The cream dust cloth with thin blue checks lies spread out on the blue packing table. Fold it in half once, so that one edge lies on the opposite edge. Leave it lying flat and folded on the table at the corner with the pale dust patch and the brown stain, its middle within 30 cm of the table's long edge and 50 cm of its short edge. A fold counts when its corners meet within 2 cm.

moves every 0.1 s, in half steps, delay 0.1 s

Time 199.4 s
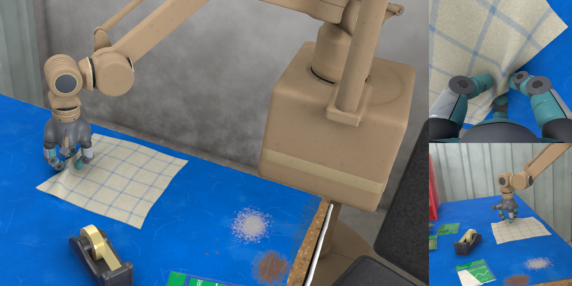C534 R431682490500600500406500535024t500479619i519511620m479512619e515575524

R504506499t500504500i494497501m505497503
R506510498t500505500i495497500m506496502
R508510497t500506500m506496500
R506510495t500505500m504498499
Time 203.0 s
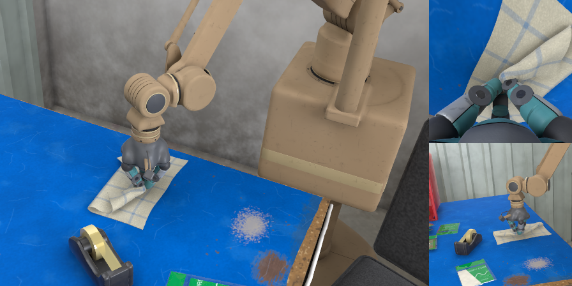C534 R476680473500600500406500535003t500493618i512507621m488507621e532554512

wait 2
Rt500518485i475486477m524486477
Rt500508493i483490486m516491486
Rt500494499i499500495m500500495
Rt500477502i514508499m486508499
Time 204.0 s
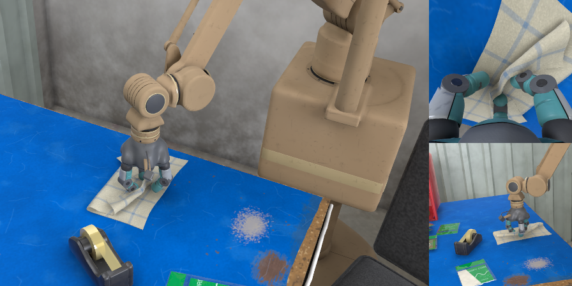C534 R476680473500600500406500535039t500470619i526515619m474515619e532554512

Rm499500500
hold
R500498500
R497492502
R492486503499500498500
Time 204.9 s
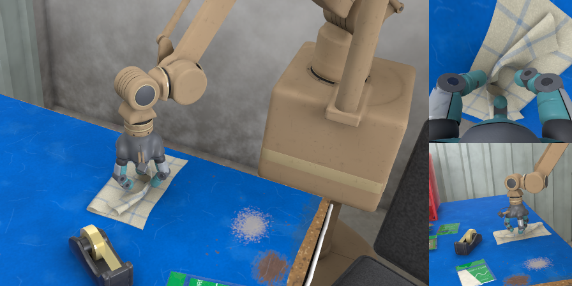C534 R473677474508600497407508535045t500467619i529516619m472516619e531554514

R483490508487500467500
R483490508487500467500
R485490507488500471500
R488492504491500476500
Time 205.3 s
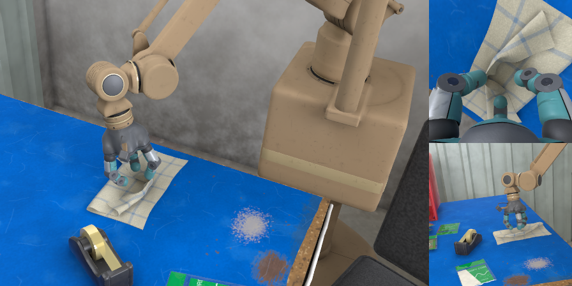C534 R470675475530595489411532533045t500467619i529516619m472516619e525559518

R492496503494500487500
hold
hold
hold
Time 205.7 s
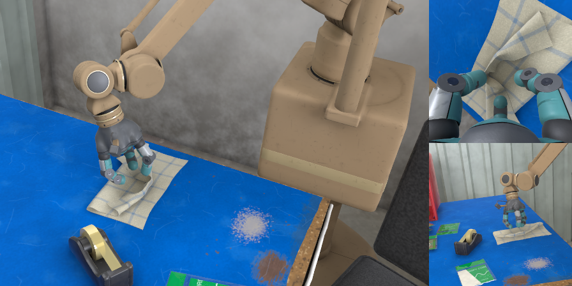C534 R469675475538591485414541532045t500467619i529516619m472516619e522563520

R494498518
R487496536
R483498546
R482500548501498502500
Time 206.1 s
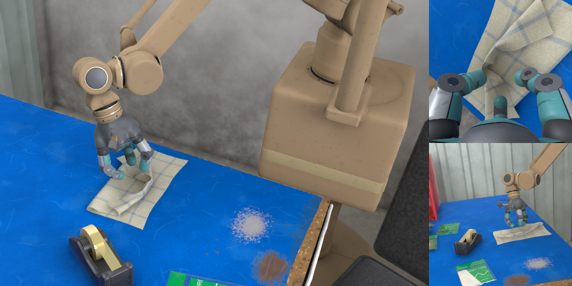C534 R467674480538591485414541532045t500467619i529516619m472516619e521563522

R483502546502490509500
R485502542505480519500
R485504540506476523500
R486506537507474525500
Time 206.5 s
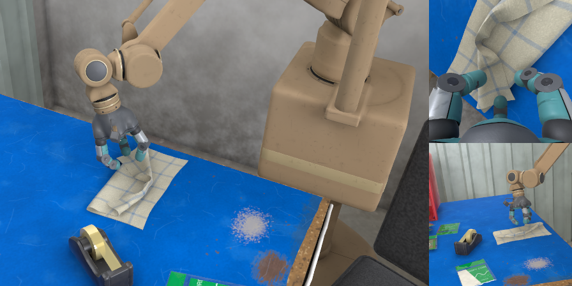C534 R463675490531595490409532525045t500467619i529516619m472516619e520561526

R488506533507478522500
R491504525506482518500
R496504514503490510500
R499502506501496504500
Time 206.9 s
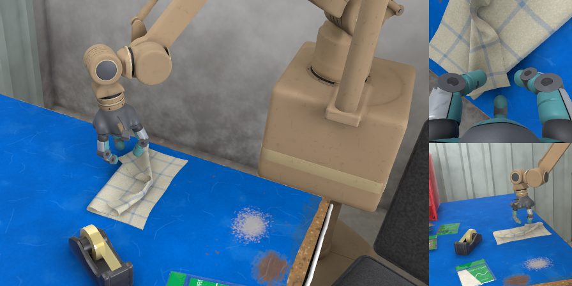C534 R461676496518598498402518512045t500467619i529516619m472516619e522557526

hold
hold
R497510500t500501500i499499500m501499500
R496522501t500505500i496498500m504498500
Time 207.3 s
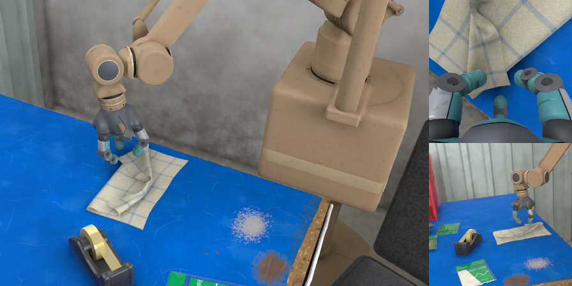C534 R461677496517598498402517511045t500467619i529516619m472516619e522557527

R497526502
R498518501t500505500i496498500m504498500
R500510500t500505500i496498500m504498500
Rt500505500i496498500m504498500
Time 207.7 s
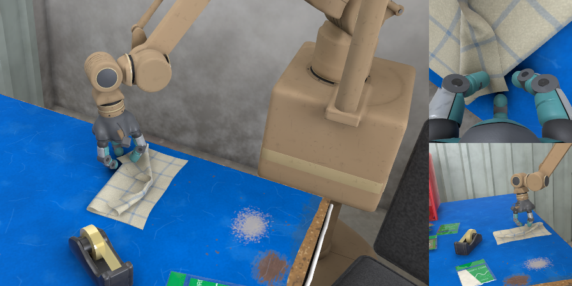C534 R460681496517598498402517511036t500472620i525514620m475514619e520560526

Rt500505500i496498500m504498500
Rt500505500i496498500m504498500
Rt500505500i496498500m504498500
Rt500505500i495497502m505497502
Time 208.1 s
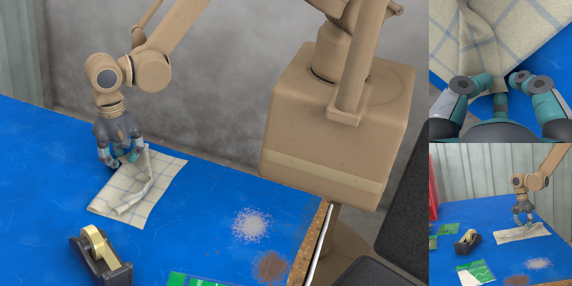C534 R460681496517598498402517511026t500478620i521512620m479512619e520561526

Rt500505500i495497503m505497503
Rt500505500i494497502m506497502
R500504500t500506500i494497500m505497500
R500504500t500506500m504497499
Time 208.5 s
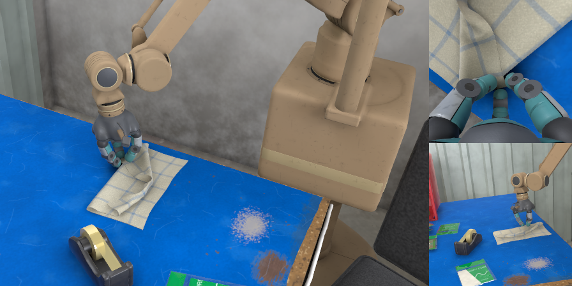C534 R460681496517599498402517511014t500484620i516509623m484509622e520560526

R498504501t500506499i496498498
R498502501t500506498
R498498501
R500496500t500504498
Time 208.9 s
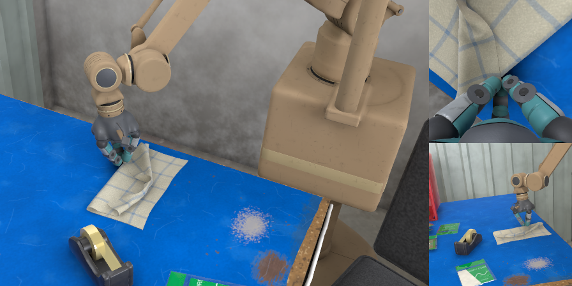C534 R459681496517598498402517511004t500490619i512507621m488507621e520561526

R500496500
R500496500
Rt500503498i503502502m497502501
R500496500t500503498
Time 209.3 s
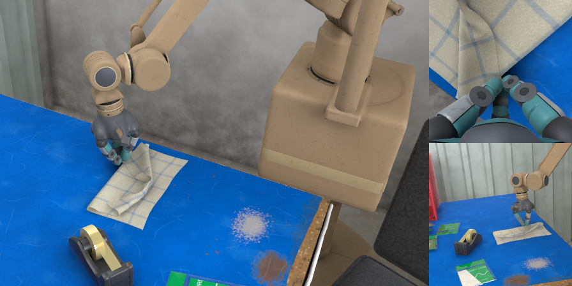C534 R459680496517598498402517511003t500492618i512507621m488507621e520560526

R506492501t500502499
R510488500t500499500m498501501
R513486500i495497497m504498498
R514484502t500506496i484491489m515491490
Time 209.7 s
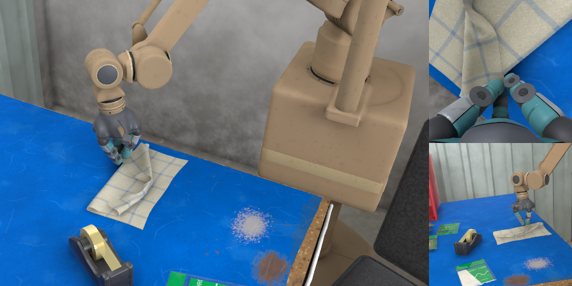C534 R460679496517598498402517511006t500494617i515509623m485509622e521559526

R514486502t500498501i498499499m502499499
R513486500t500499501i500500501m501500500
hold
hold
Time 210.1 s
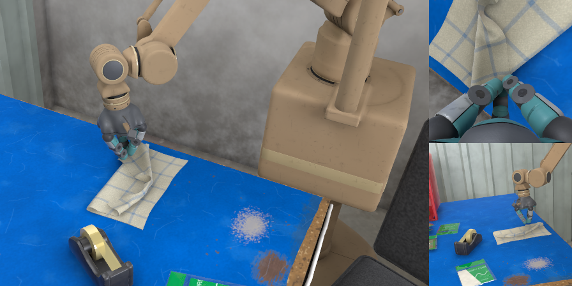C534 R463676496517598498402517511003t500493618i513507622m488507621e523555527

Ri499499499
hold
Ri497499499m498501501
Ri497498498
Rt500497501i502501501m499500500
R496504501501500504500t500489502i504502502m498501501
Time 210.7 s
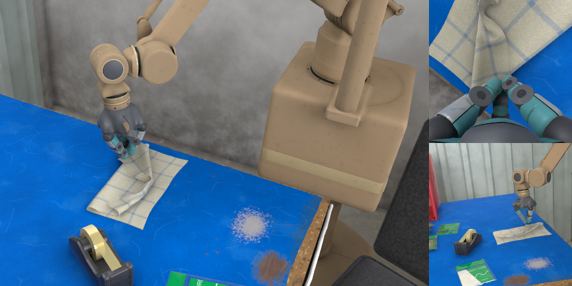C534 R463676496517598498402517511003t500492618i511506621m487508622e523555527

R491508502502500509500t500487502i507504499m495503498
R491514502502500509500t500485501i511506499m490506499
R494518502499500506500t500489499i512507498m488507498
R497520500t500486500i514508499m486508499
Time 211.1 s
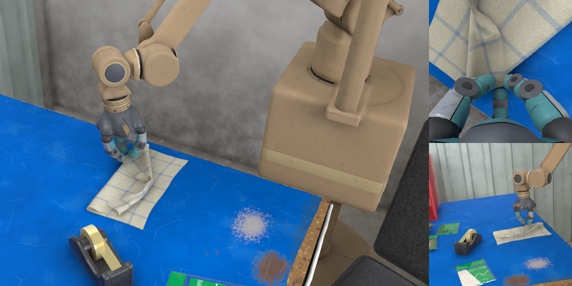C534 R461678497513599499401513511018t500479620i516509620m483510620e523556526

R500518500t500488500i512507500m489507500
R502512499
hold
Rm497502500
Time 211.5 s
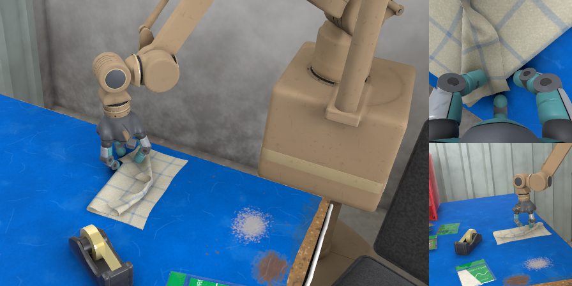C534 R461681496512599498401512511044t500467620i528516620m473516619e522558526

hold
Rt500502500i499499500m501499500
Rt500505500i496498500m504498500
R501502502
Rt500505500i496497500m504498500
Rt500505500i496498500m504498500
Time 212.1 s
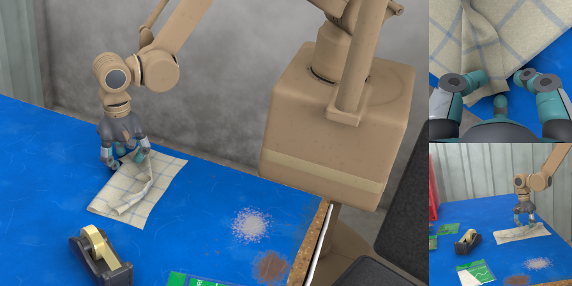C534 R461681497512599498401512511040t500469620i527516620m474515619e522558526

Rt500505500i496498500m504498500
R502502499t500505500i496498500m504498500
Rt500505500i496498500m504498500
Rt500505500i496498500m504498500
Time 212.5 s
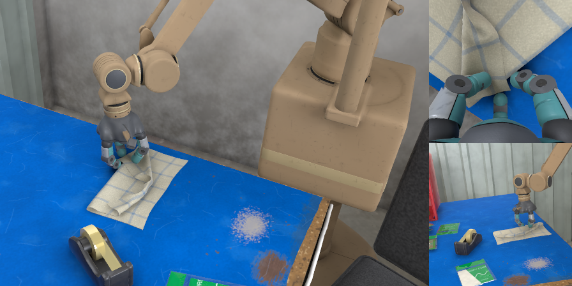C534 R461682497512599498401512511031t500475620i523513619m478513619e522558526

Rt500505500i496498500m504498500
R503502500t500505500i495497503m505497503
Rt500506500i495497503m505497503
Rt500506500i494497502m505497502
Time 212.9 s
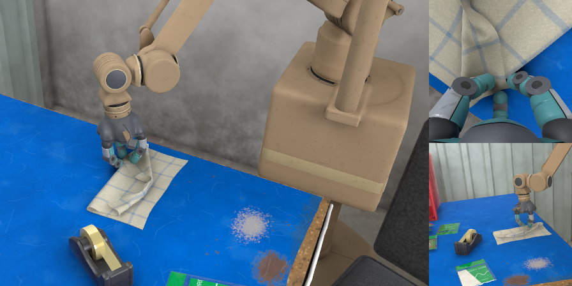C534 R462681496512599498401512511020t500480620i519511620m482510620e522558526

Rt500506500i495497500m504498500
Rt500506500m503498499
Rt500506499i497498499
Rt500505498
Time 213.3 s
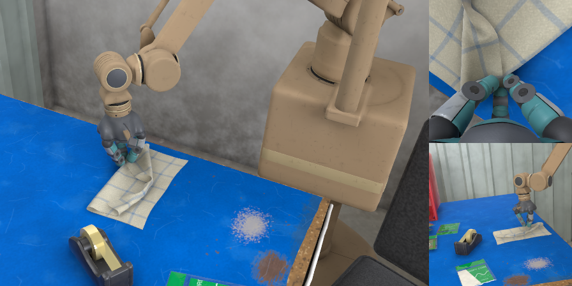C534 R462681497511599498401512511008t500487620i514508622m487507622e522558526

R502504499t500505497
hold
R502502499
hold
R503502500i502501501m497502501
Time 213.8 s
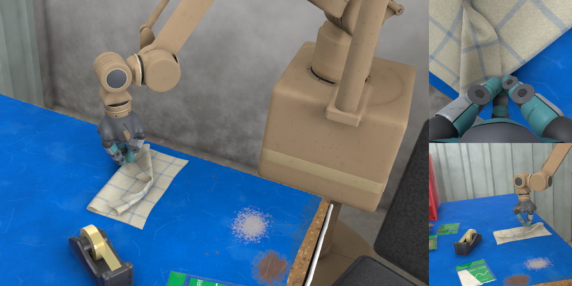C534 R462681497512599499401512511002t500492618i511507621m488507621e522558526

Rt500501500i503502502
R502500499
R502500499t500501499i497498498m503498498
R504496499t500509494i486492490m514492491
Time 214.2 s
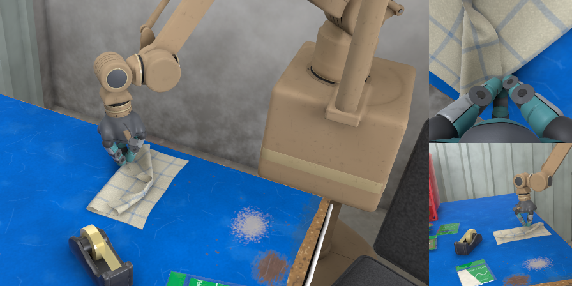C534 R462681497512599498401512511004t500492618i513507622m487508621e522558526

R507492499t500515487i477487479m523487480
R510486500t500517486i477487478m524486478
R511486501t500519484i477487476m523487476
R508486501
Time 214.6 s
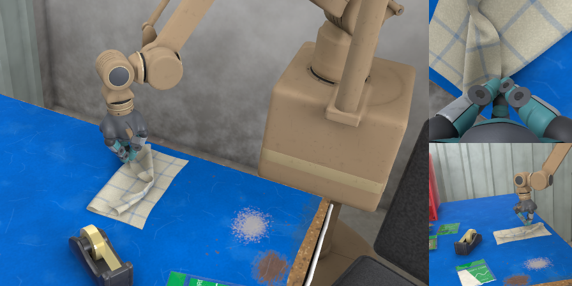C534 R463679496512599498401512511000t500493618i508505619m492505619e523556526

R507488499i478487477
R506492501
Rt500520482i477487475m523487475
hold
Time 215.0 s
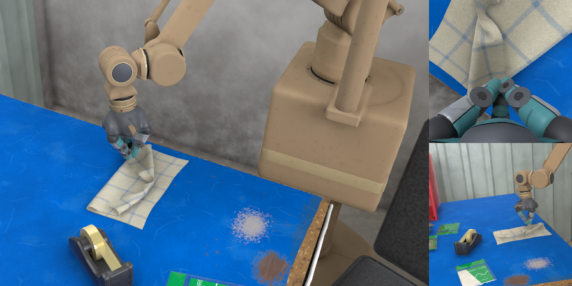C534 R465677497512599498401512511000t500493618i508505619m492505619e524554526

hold
R499492493t500514488i482489482m519489482
R498482484t500500497i496498494m504498494
R497478474499504496500t500484501i514508500m486508500
R500482464497508490500t500476502i519511502m481511502
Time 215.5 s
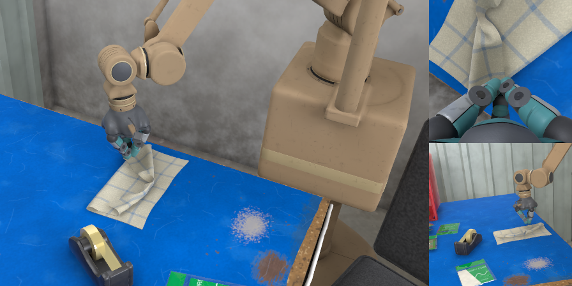C534 R464676495512599498401512511000t500492618i508505619m491505619e525553526

R503490459496512485500t500479503m482510502
R507494454496514482500t500485501i514508501m487508501
R507498454496516482500
R506500452495516481500
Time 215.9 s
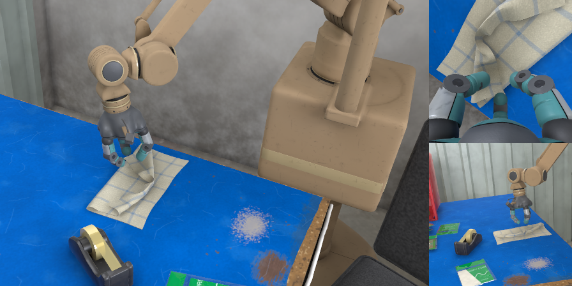C534 R465673487521598495404522518036t500471620i524514620m476514620e525555523

R506500452495516481500
R507498454495514481500
R506498459496512485500
R505498468496510488500
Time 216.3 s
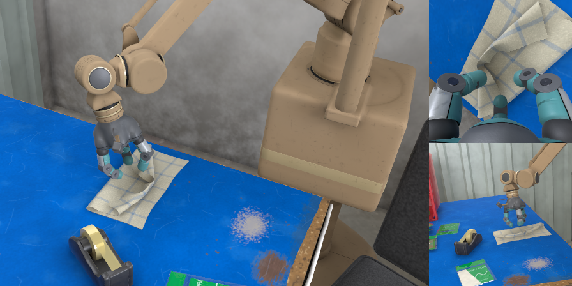C534 R466673477533594490411535528043t500468619i528516619m472516620e523562520

R504500479497508492500
hold
hold
hold
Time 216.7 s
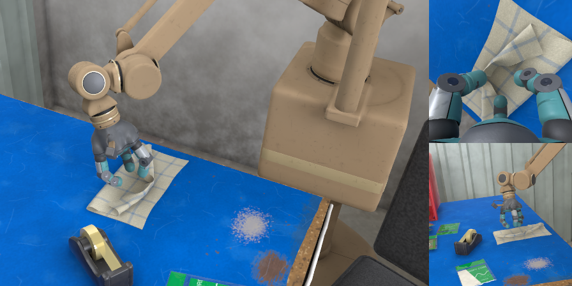C534 R467673472538591486415541532044t500467619i528516620m472516620e522564519

R508498517501490504500t500497500i502501500m497502500
R516496533502482506500t500494500i505503500m494503500
R522494544503476508500t500491500i508505500m492505500
R520496545503474508500t500489500i510506500m490506500
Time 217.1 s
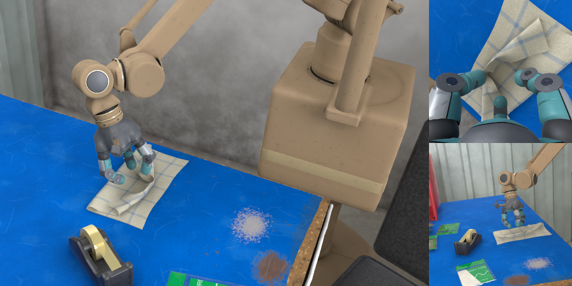C534 R469673475537592489412539527048t500465619i529517619m470517620e523562519

R520498548505474509500t500488500i511506500m489506500
R520496548505474509500t500488500i511507500m489506500
R522496547503474508500t500488500i512507500m489507500
R522498544503476508500t500488500i512507500m489507500
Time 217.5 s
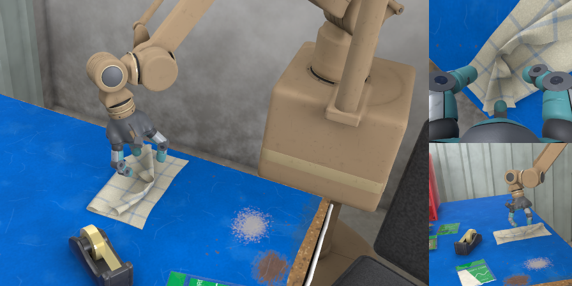C534 R473672485532595497406532511073t500452619i540523620m460523620e525556522

R517504535503480508500t500488500i512507500m488507500
R511510524502486506500t500488500i511506500m489507500
R504516512t500490500i509505500m491505500
R501520504500498500500
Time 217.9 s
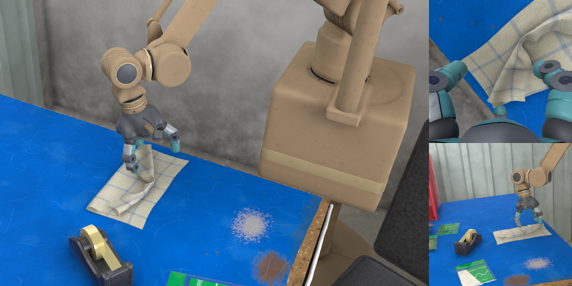C534 R476673493527596503404527497101t500438620i553531620m447530620e527552523

R501522502t500497500
R500520500
R500512500
hold
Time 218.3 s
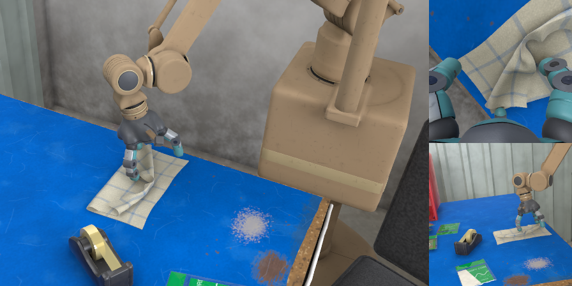C534 R476678493527596504404527496114t500432620i558534620m442533620e525555522

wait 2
Rt500503500i498499500m502499500
R502500499t500505500i495497500m505497500
Ri492496500m503498500
Rt500505500i497498500m503498500
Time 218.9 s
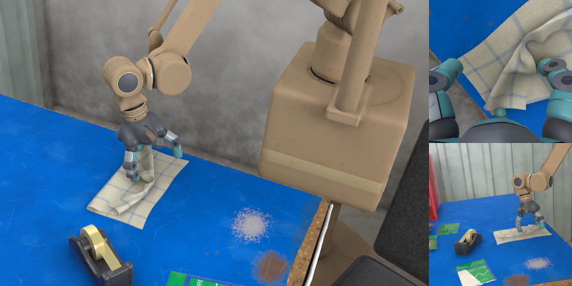C534 R477678493527596504404527496108t500435620i556532620m444532620e525555522

Rt500505500i497498500m503498500
R502500499t500505500i498499500
Rt500503500m503498500
R503500500t500502500i498499500
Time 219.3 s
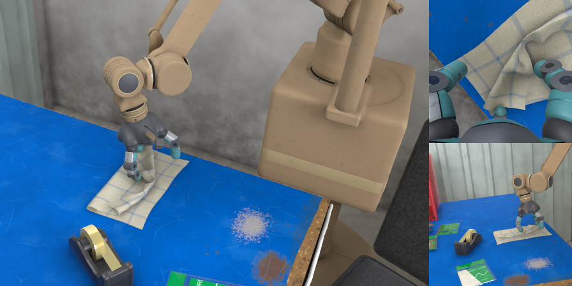C534 R477679493527596504404527496099t500441620i552530620m447531620e525556522

R508498501t500506500i493496500m507496500
R514494502t500501500i499500500m501499500
R517492502497498500500t500499500
R518490504496498501500
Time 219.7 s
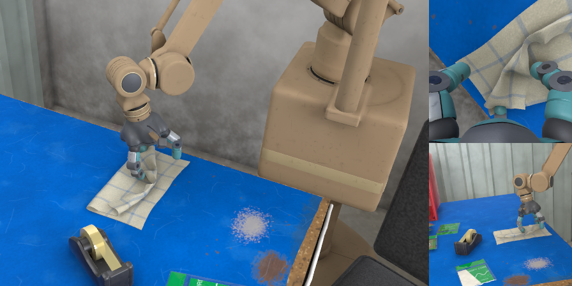C534 R479678493527596503404527496092t500444620i549528620m451528620e526555522

R521492504
R524494504497500500500
R517496502
R507498502
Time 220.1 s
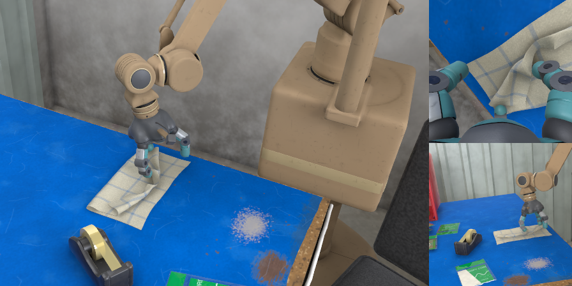C534 R483677494527596501404527495095t500442620i550529620m450529620e527552523

hold
hold
R510498503
R519498505
R523500507
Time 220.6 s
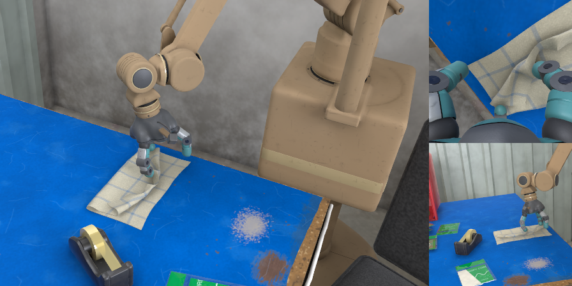C534 R484677494527596501404527495096t500442620i550529620m450529620e528551523

R526502507
R526504507
R529504508
R529504508
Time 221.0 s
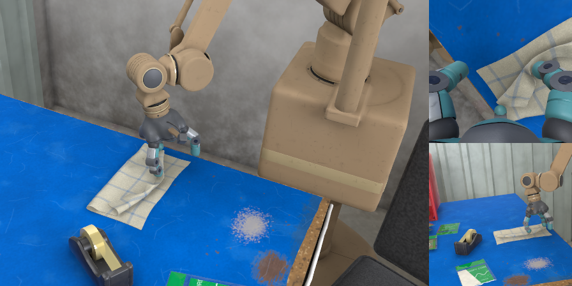C534 R489677496527596501404527495096t500442620i550529620m450529620e529549523

R529504508
R531504506502500499500
R531502506
R526496507
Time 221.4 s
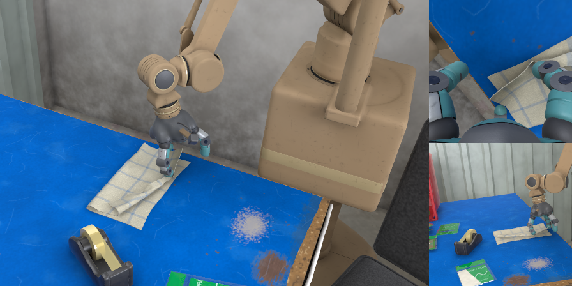C534 R495678497527596501404527495096t500442620i550529620m450529620e530548523

R521490507
R514482504
R507476502497498500500
hold
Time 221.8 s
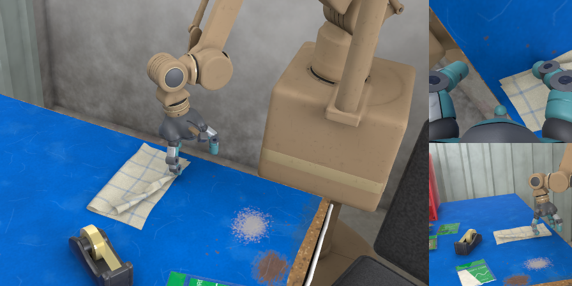C534 R500676498527596502404527495096t500442620i550529620m450529620e532545523

R501494502
hold
hold
R489496483493500501500t500503500i498499500m502499500
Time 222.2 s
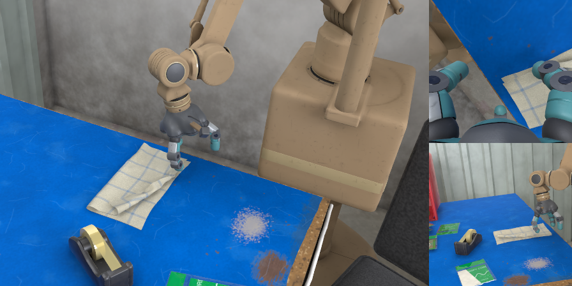C534 R500674499528596501404528494096t500442620i550529620m450529620e533544524

R476492463484498500500t500507500i495497500m505497500
R465490446474498500500t500510500i492495500m508495500
R458490437469496499500t500504500i496498500m504498500
R455490433466496499500t500506499i492496499m507496499
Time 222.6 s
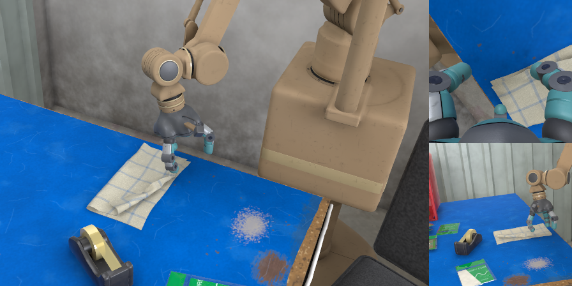C534 R496673492528596491404527490087t500447620i547527620m453527620e533544524

R456490431467496500500t500501500i499500500m501500500
R459490435469496499500t500504500i497498500m503498500
R464492444473498498500t500504499i495497499m505497499
R476504460482500499500t500510497i486492496m514492496
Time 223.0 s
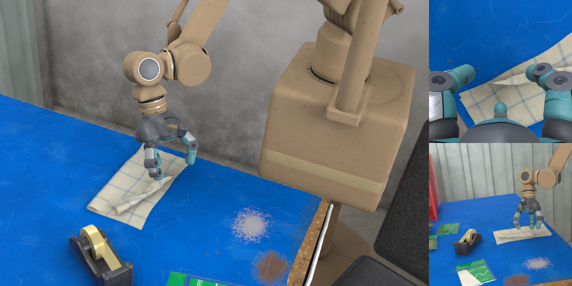C534 R487671478530591471405525481078t500451620i543525620m457525620e530548523

R490516475t500501500i498499500m502499500
R501522482496500501500
R503520485
R505514483
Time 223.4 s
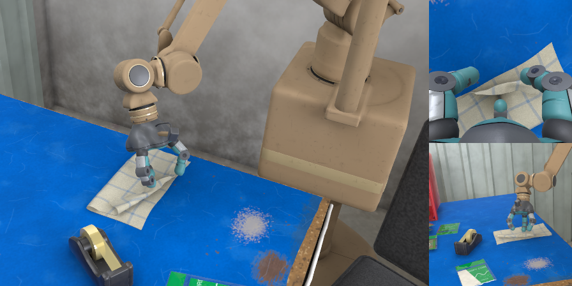C534 R484674471530588464405524479066t500456619i537521619m463521619e527553521

R505506478
R507500477
R507498477
R508496478
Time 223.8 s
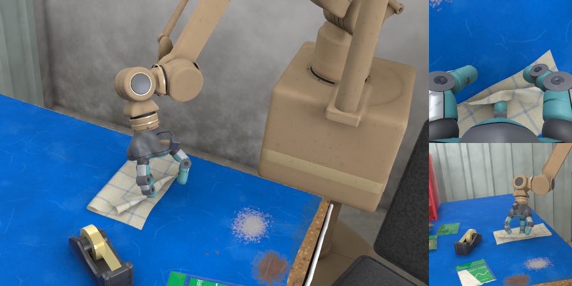C534 R485676467530588464405524479071t500454619i539523620m460523620e527555519

R508494478
R508492478
R509490475
R506492475
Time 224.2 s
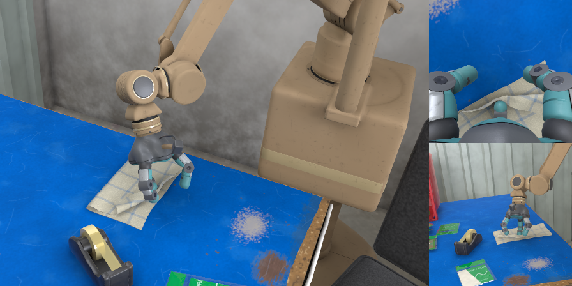C534 R487675462530588464405524479071t500454619i540523620m460523620e529555517

R503496475
R501498476
R500500477
R500500484
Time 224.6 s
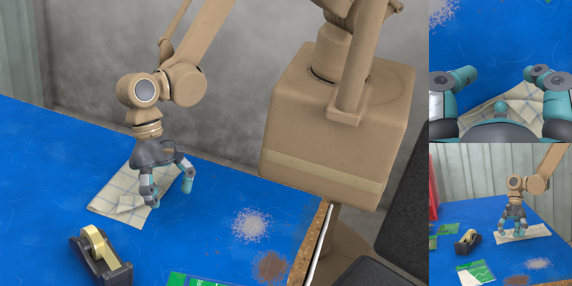C534 R487674457530588464405524479071t500454619i540523620m460523620e530555514

hold
hold
hold
hold
